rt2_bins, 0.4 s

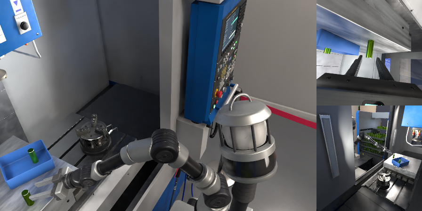R 694 368 97, 80 44 -41, -48 88 0, 53. Camera -105 697 1121, 38 -67 -64, -87 -49 -1

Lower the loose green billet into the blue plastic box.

0 158 144 114 128 128 128 164
